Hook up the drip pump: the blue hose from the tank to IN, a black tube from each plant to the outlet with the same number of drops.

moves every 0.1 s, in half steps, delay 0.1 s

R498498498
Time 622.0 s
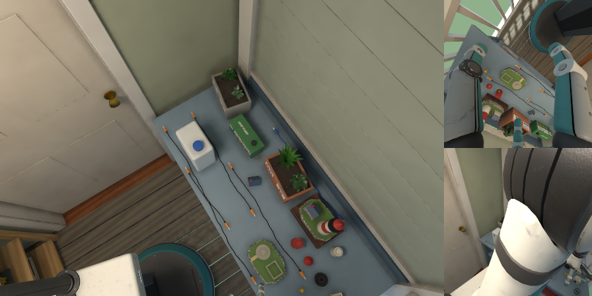C571 R514778203500600500469500595158t500410647i585472647m553573647r447573647l415472647e431656195

B500503500
B500509500
B500518500
B499528500
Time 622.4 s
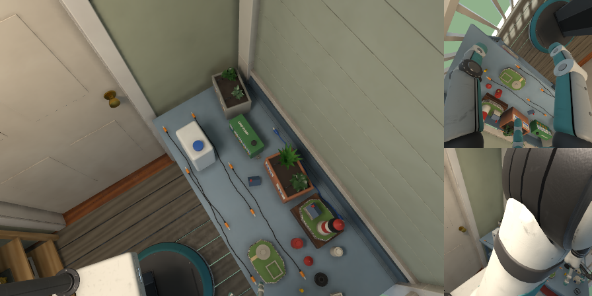C571 R513778205500600500469500595158t500410647i585472647m553573647r447573647l415472647e430656198

R495498505 B499536501
B499543501
B499549500
B498554500
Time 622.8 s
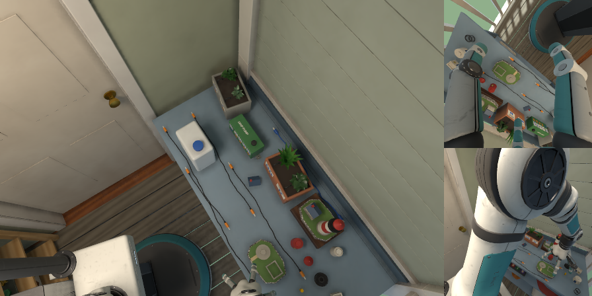C571 R506778223500600500469500595158t500410647i585472647m553573647r447573647l415472647e424656216

B498557501
B499560501
B499560501
B498560501
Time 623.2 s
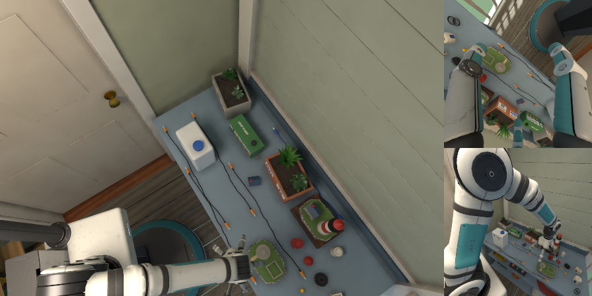C571 R498778249500600500469500595158t500410647i585472647m553573647r447573647l415472647e415656240

B498557500
B499554500
B499549501
B499543501
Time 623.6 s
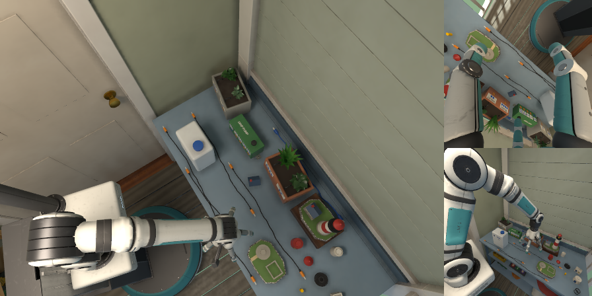C571 R489778272500600500469500595158t500410647i585472647m553573647r447573647l415472647e407656263

B499536500
B499528500
B500519500
B500510500
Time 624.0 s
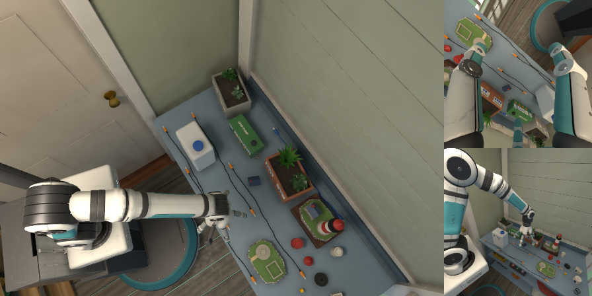C571 R485778284500600500469500595158t500410647i585472647m553573647r447573647l415472647e403656275

hold
hold
hold
hold
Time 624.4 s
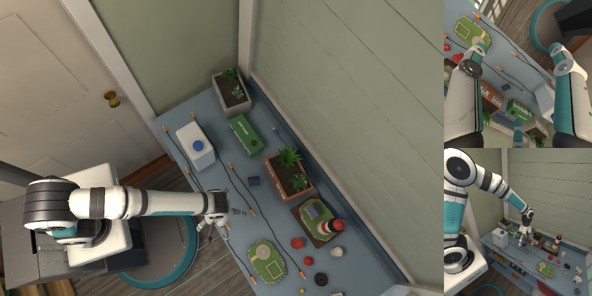C571 R485778284500600500469500595158t500410647i585472647m553573647r447573647l415472647e403656276

hold
R491484517500508498500t500503500i497501500m498497500r502497500l503501500
R483468536501518496500t500507500i493502500m496494500r504494500l507502500
R476454555503524492500t500510500i491503500m494492500r506492500l509503500
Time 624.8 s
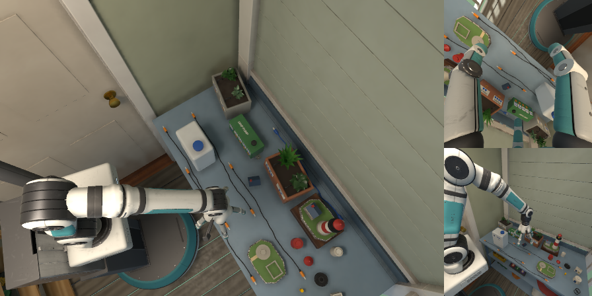C571 R484775288501600500475501597157t500413647i582473647m551570647r449570647l418473647e399655277

R472446569503528490500t500511500i490503500m494492500r506492500l510503500
R469440576505532491500t500509500i490503500m494492500r506492500l510503500
R468438580507534491500t500506500i490504500m494491500r506491500l510503500
R468436580509534491500t500505500i490504500m494491500r506491500l510504500
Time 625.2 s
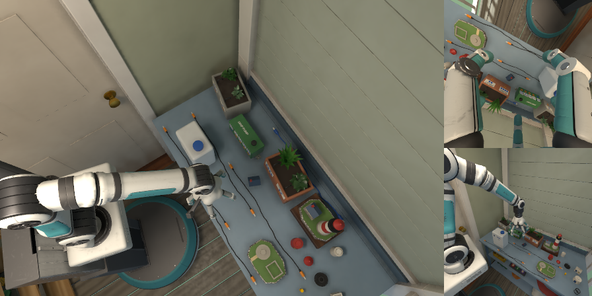C571 R478762305509600502498498600132t500425647i570477647m543560647r457560647l430477647e386652277

R468436580513534492500t500505500i490504500m494491500r506491500l510504500
R471438577515532492500t500506500i490503500m493491500r507491500l510504500
R472442571513530494500t500507500i489503500m493491500r507491500l510503500
R475450563513526496500t500508500i489503500m493491500r507491500l511503500
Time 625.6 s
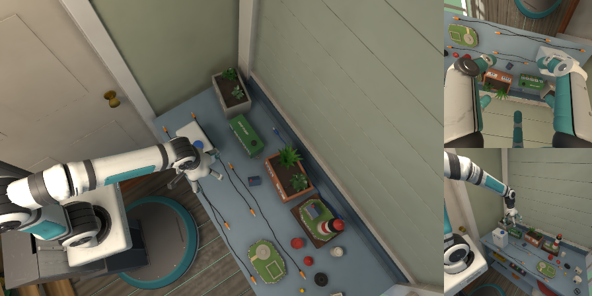C571 R471749323517598507523489597110t500432647i558481647m536549647r464549647l442481647e377651275

R480458554513522496500t500509500i489503500m493491500r507491500l511503500
R486466540510518497500t500509500i489504500m493491500r507491500l511503500
R488474529508512499500t500509500i489504500m493490500r507490500l511504500
R494486513506506501500t500509500i489504500m493490500r507490500l511504500
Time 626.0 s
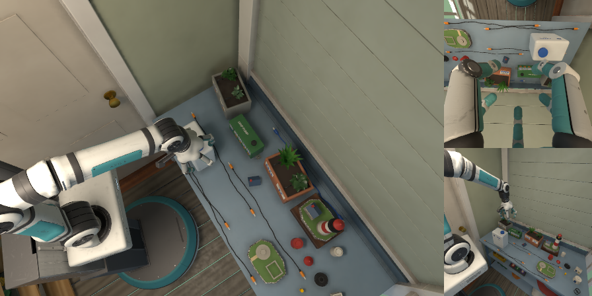C571 R468742333521597512535481592085t500443647i546485647m528539647r472539647l454485647e373651273

R498494502502502500500t500509500i488504500m493490500r507490500l512504500
Rt500510500i488504500m493490500r507490500l512504500
Rt500511500i488504500m493490500r507490500l512504500
Rt500512499i489503499m493491499r507491499l512504499
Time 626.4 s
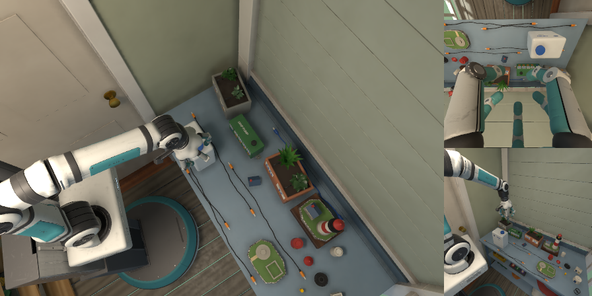C571 R468741334521597512536481591059t500455647i532490647m520527647r480527647l467490647e373651273

Rt500512499i494502499m496495499r504495499l506502499
R501498494t500511500i495501500m497496500r503496500l505501500
R501498492t500511500m499498500r501498500
Rt500502499i494502498m496495498r504495498l506502498
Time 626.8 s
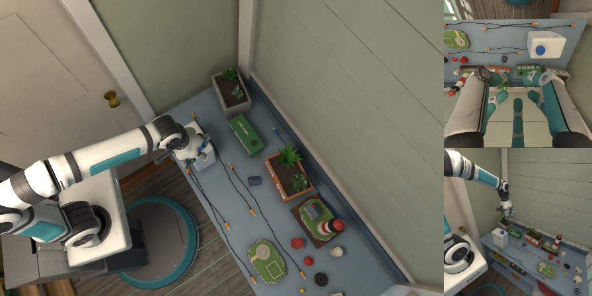C571 R468741333521597512536481591040t500469647i525492647m515522647r485522647l475492647e373651273

Rt500514494i479507489m487482489r513482489l522507489
Rt500502500i501500500m501500500r499500500l499500500
Rt500503500i497501499m498497499r502497499l503501499
Rt500494503i511497505m507509505r493509505l489497505
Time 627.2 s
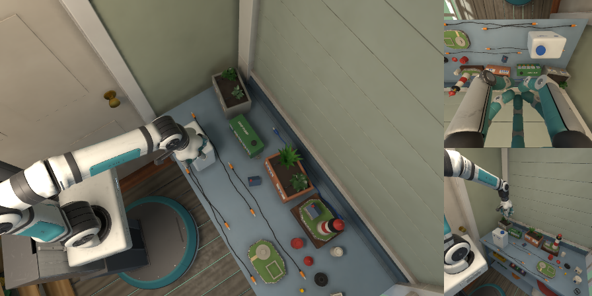C571 R468741333521597512536481591022t500476644i516495643m510513643r490513643l484495643e373651273

Rt500499502m504506503r496506503
Rt500500501i506498502l494498502
Ri503499501
hold
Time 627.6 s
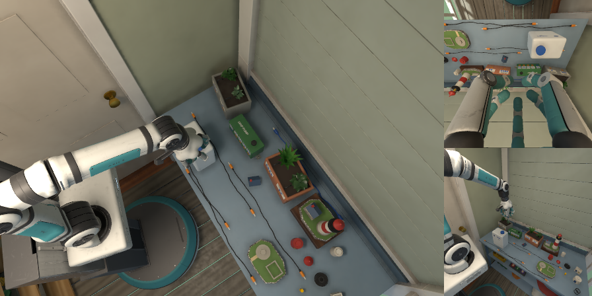C571 R468741333521597512536481591035t500474646i524492646m515520647r485520647l476492646e373651273

hold
B500502500
B498511500
B496523500
B494535500
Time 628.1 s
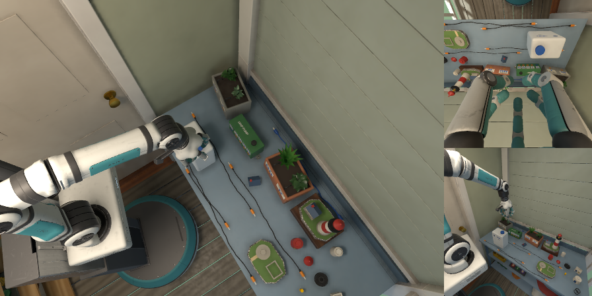C571 R467741336520597513536480591035t500474646i524492646m515521647r485521647l476492646e371651277

B493541501
B493541501
B494536500
B495527500
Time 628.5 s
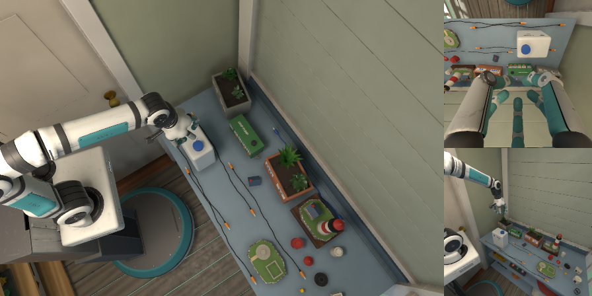C571 R457741354521597512536481591035t500474646i524492646m515521647r485521647l476492646e363651293

B497515500
R501498490
hold
hold
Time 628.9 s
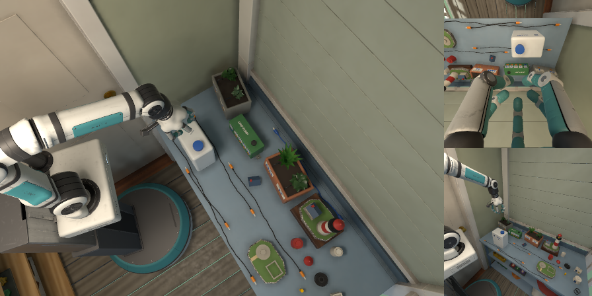C571 R456741356521597512536481591035t500474646i524492646m515521647r485521647l476492646e360651296

hold
hold
hold
hold
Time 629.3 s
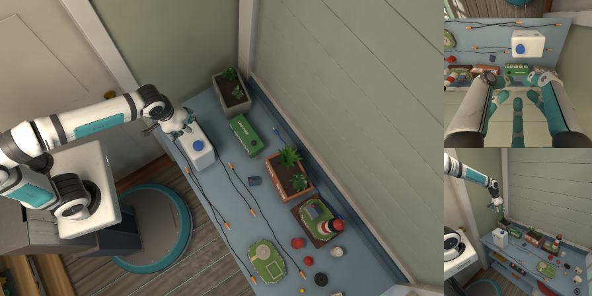C571 R455741357521597512536481591035t500474646i524492646m515521647r485521647l476492646e361651296

hold
hold
R492490483503498496500
R485488467503494494500
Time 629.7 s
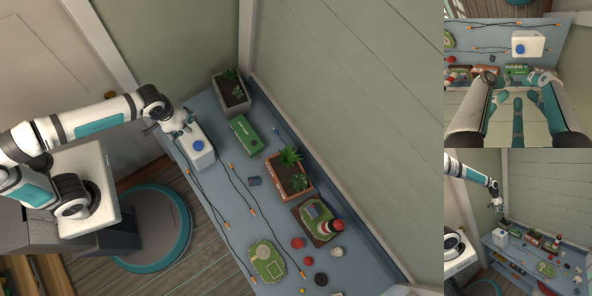C571 R455740356521597513535480591035t500474646i524492646m515521647r485521647l476492646e359651295

R478512446503486494500
R477546434500480498500
R487574437497476504500
R499592451495474507500
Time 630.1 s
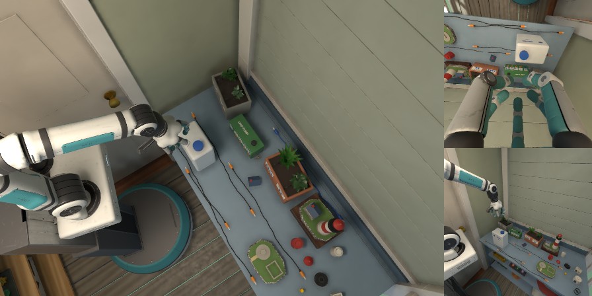C571 R451746345522596516524479595035t500474646i524492646m515521647r485521647l476492646e353651292

R511604467495472509500
R517606478495470509500
R519606481497470508500
R519606481497470508500
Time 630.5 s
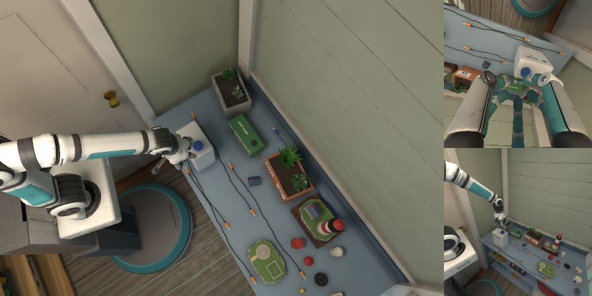C571 R453769339511598517504483598035t500474646i524492646m515521647r485521647l476492646e365651298

R517604480497470508500
R519604481499470506500
R519604483500470502500
R517604482500470500500
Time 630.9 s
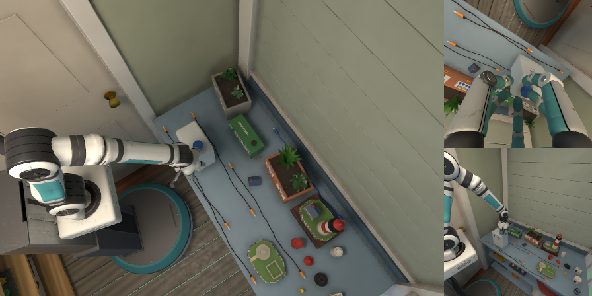C571 R457793335502599517483484597035t500474646i524492646m515521647r485521647l476492646e387655304

R518604486500468500500
R522604491500468498500
R527602498501468496500
R529600506501470496500
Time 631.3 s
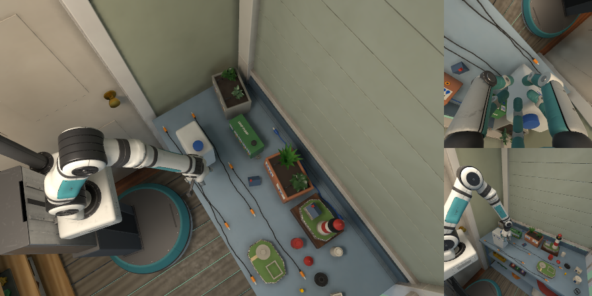C571 R463819333497599517457484589035t500474646i524492646m515521647r485521647l476492646e414670310

R534598513500480498500
R536598517500492502500
R534594519499498504500
R530590516497498504500
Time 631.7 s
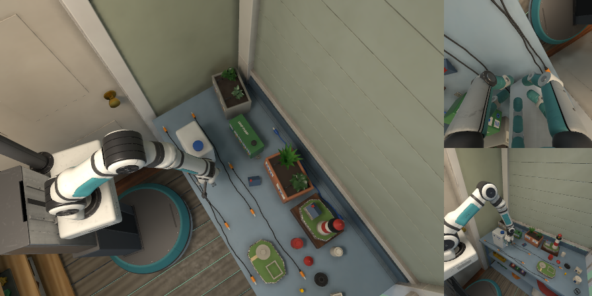C571 R471841337494599516449483584035t500474646i524492646m515521647r485521647l476492646e431688315

R525578512
R515568508500500502500
R508552503
R502540500500500502500
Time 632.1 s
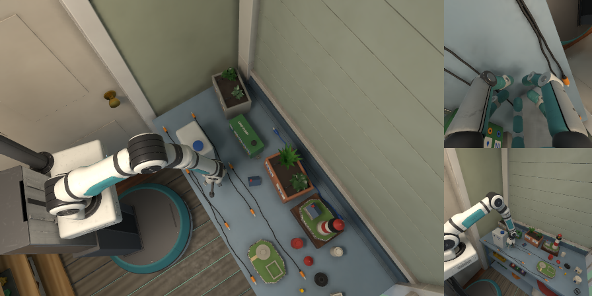C571 R475857339491598515449483584035t500474646i524492646m515521647r485521647l476492646e439703318

R500520498
hold
hold
R498498498
hold
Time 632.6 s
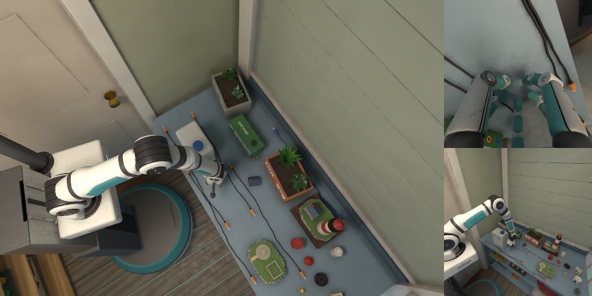C571 R475860339491598515449483584035t500474646i524492646m515521647r485521647l476492646e440706318

hold
R498498500
R498496502
hold
hold
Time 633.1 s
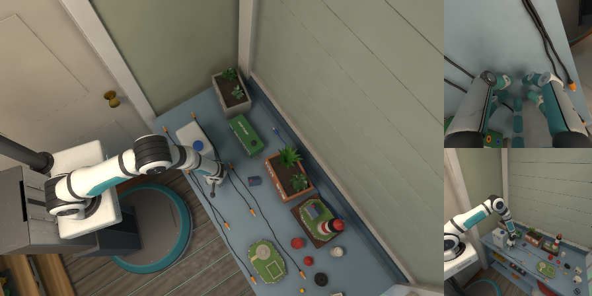C571 R475860340491598515449483584035t500474646i524492646m515521647r485521647l476492646e440705319

hold
R493500505
R490500513
R488498516
R485496518
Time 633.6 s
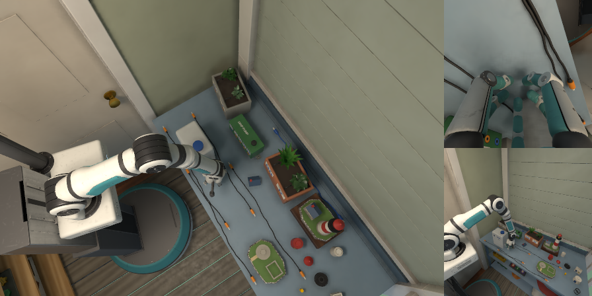C571 R473860342491598515449483584035t500474646i524492646m515521647r485521647l476492646e439705320

R480498525
R477500533
R475500533
R481498521m500507501r500505501
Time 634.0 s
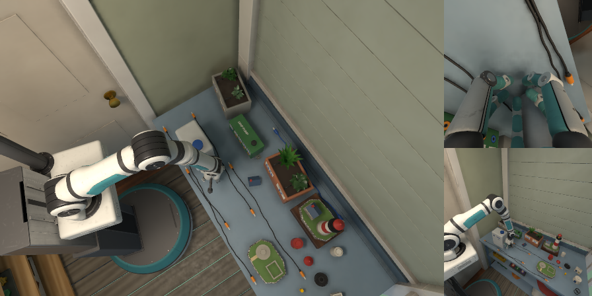C571 R471860346490598516449481584031t500474646i524492646m516515646r485517646l476492646e438705323

R496492499m500508501r500506501
R507486479m499509501r500507501
R509488479m500506501r499503500
Rm500500501r499500500
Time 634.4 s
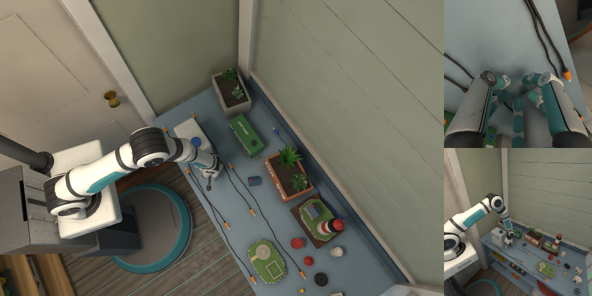C571 R471858346490598515449482584037t500474646i524492646m515523647r485522647l476492646e438703323

R501498496m500498500r500498500
Rm500497500
hold
hold
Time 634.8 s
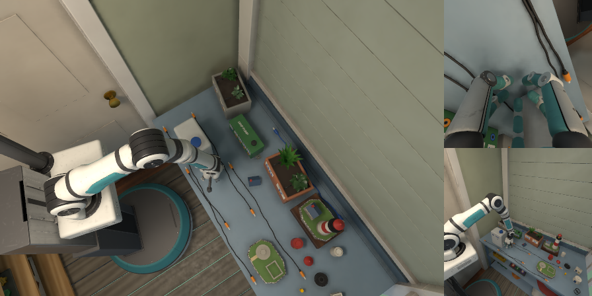C571 R471858345491598515449483584036t500474646i524492646m515522647r485521647l476492646e438703322

R504482499500506498500
R510466499500516500500
R516466500499534504500
R522478503497548508500
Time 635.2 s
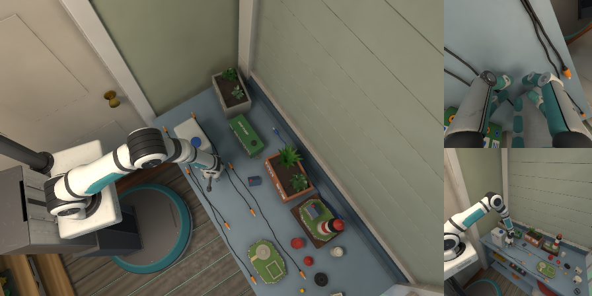C571 R473854345492598515456483588036t500474646i524492646m515521647r485521647l476492646e436700321

R530484504497558510500
R532486505497560510500
R532488505497562510500
R531488507495562509500
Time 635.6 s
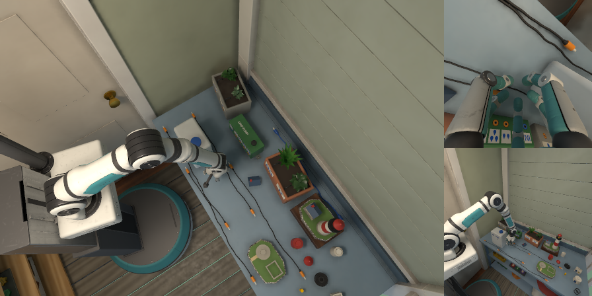C571 R480850347492598516499484599036t500474646i524492646m515521647r485521647l476492646e437700321

R533490507495562509500
R533490507494562511500
R534492505494562511500
R534492505495562509500
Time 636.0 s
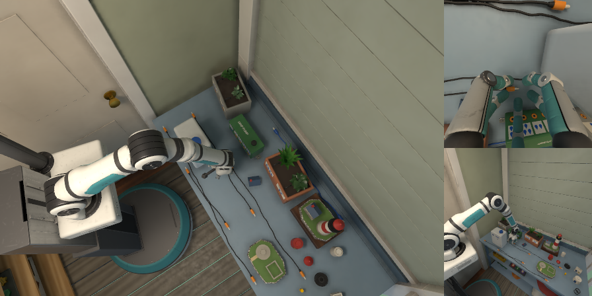C571 R486849348492598516540489591036t500474646i524492646m515521647r485521647l476492646e438702321

R534492505495562507500
R534492505495562507500
R532496505495560509500
R532498505495558509500
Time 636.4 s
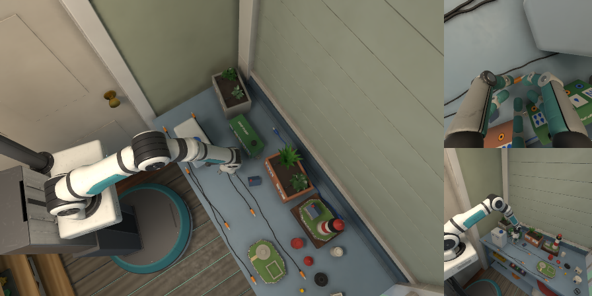C571 R495847350492599515581497558036t500474646i524492646m515521647r485521647l476492646e439706321

R528500504495550507500
R522506503495542505500
R516516502497526504500
R510524501500512502500
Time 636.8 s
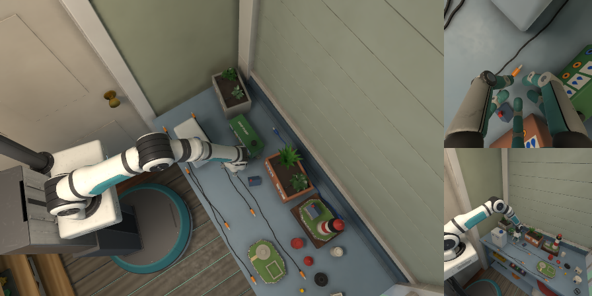C571 R501849351492599514596504527036t500474646i524492646m515521647r485521647l476492646e441711322

R504516499
R498504498
hold
hold
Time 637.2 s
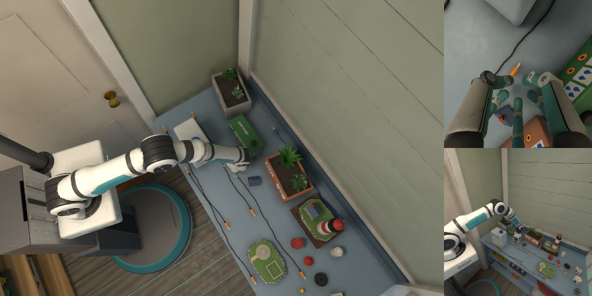C571 R502852352492599514597505524036t500474646i524492646m515521647r485521647l476492646e442714322

R482524497
R470548498498500500500
R476550499
R490540499
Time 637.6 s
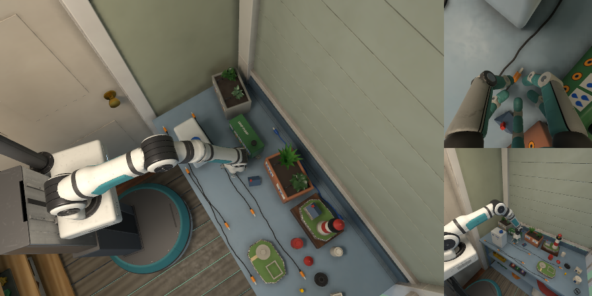C571 R498859351491599513597505524036t500474646i524492646m515521647r485521647l476492646e443718323

R498528498
R498516498
R500508498
R498506498
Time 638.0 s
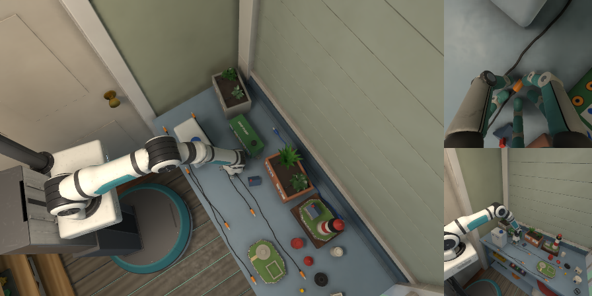C571 R497864352492599513597505524035t500474646i524492646m515521647r485521647l476492646e444722323

R499506496
R499506496
hold
R498506498i498500500
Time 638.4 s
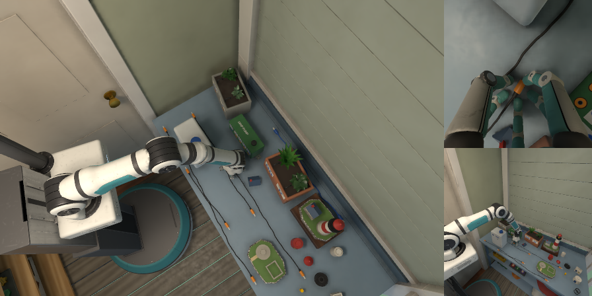C571 R498865352492599514597505524035t500474646i526492647m515521647r485521647l476492646e444722323

hold
hold
hold
Ri496501499r499501500
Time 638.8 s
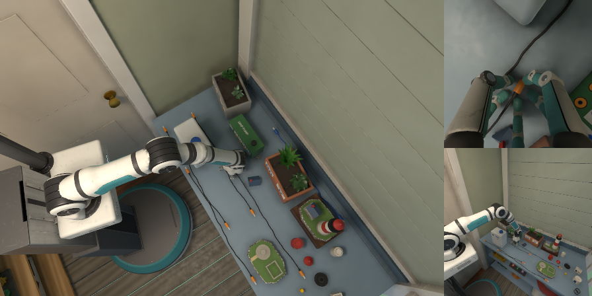C571 R498865352492599514597505524035t500474646i526491647m515521647r485520646l476492646e444723323

Rt500501500i498501499m499498499r501500500
Rt500505500i499501499m497495499r503497500l504502500
Ri500501500m497495500
Rt500505500
Rt500505500i501500500m497496500r502497500l504501500
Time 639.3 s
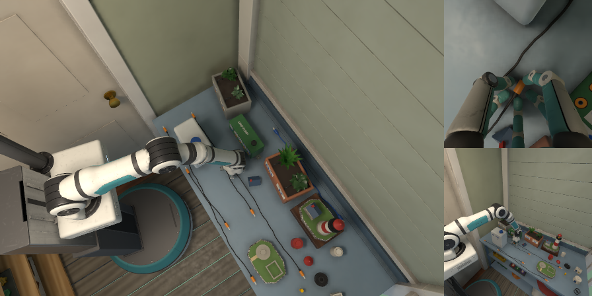C571 R498865352492599514597505524027t500478646i527491646m513517647r488518646l479493646e444723323

Rt500505500m497496499r502497500
Rt500505500m497495499r502497500l504501500
Rt500505500m497496500r502497501l503501501
R496502497t500505500r502497501l503501501
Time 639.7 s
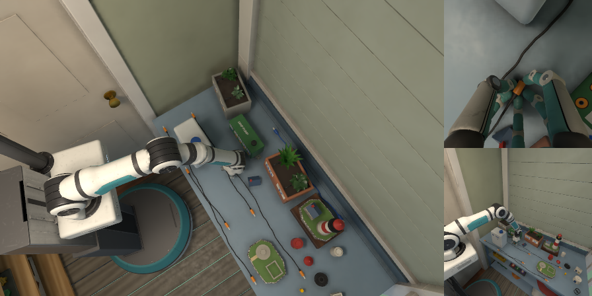C571 R498866351492599513597505524017t500484647i527491646m510513646r490514646l483494646e444723323

Rt500499500m497497501r502497501l503501501
Rm500500499r499500500l504502500
Rm500500499l505502500
Rt500503499i499500500m498497498r501498499l502501499
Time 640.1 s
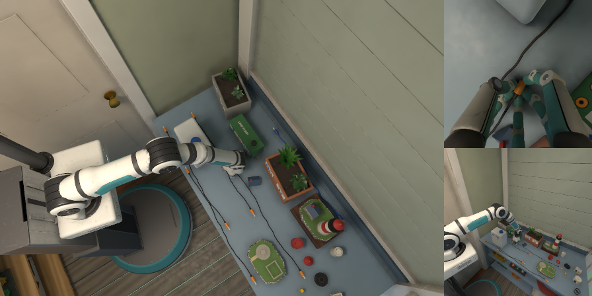C571 R498866351492599513597505524014t500484647i527491646m508512647r492512647l487495647e444723323

Rt500504498i497501499m497495498r502496498l502501498
Rt500504499r502496499
Rm497496498
hold
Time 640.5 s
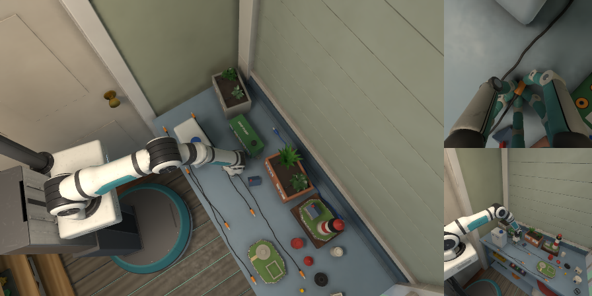C571 R498866351492599513597505524012t500486646i527491646m508511647r492511646l487495646e444723323

hold
R496496497
R496490497t500507497i492502497m494491495r505493496l508504496
R498484498t500513492i484505492m489484488r510486489l517506489
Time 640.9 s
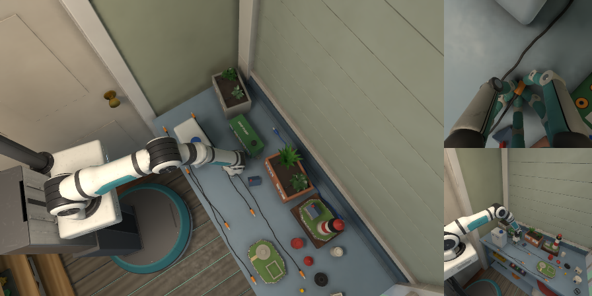C571 R497865351492599513597505524011t500486647i527492646m508511647r492511646l487495646e444722323

R498480500t500514492i483505492m488483488r511485489l517507489
R500476500i489503495m488483487
R500472498r509487490
R498470498t500513492
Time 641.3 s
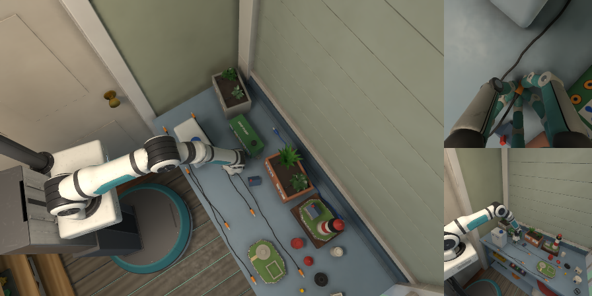C571 R498861352492599513597505524008t500487646i522493644m508510647r494509645l489496645e443718323

R498472498m487483487
R498482498
hold
hold
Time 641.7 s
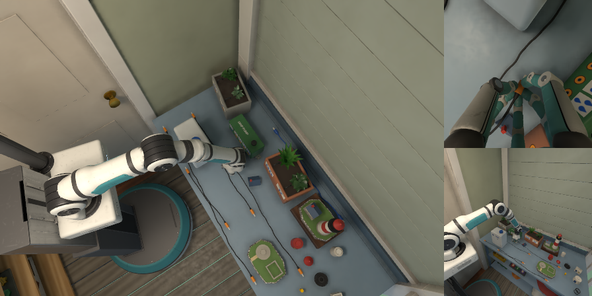C571 R498857351492599513597505524008t500487646i522493644m508510647r494509645l489496645e442715323

hold
R498498498
R502496500500508500500i491503496m487483486r508487491l514506491
R507496505498522500500
R511494510494534497500
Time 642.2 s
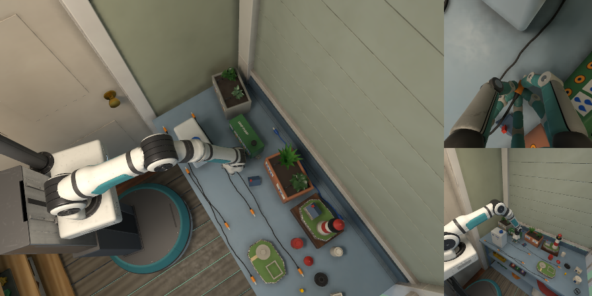C571 R498856352492599513598505519008t500487646i522493644m507510647r494509645l489496645e442715323

R512494516492542497500
R506490531492544497500
R494488554492544499500t499515491i490502496m485482485r509486490l515506490
R479484574492542499500t499517489i487503494m484480482r510484488l517507488
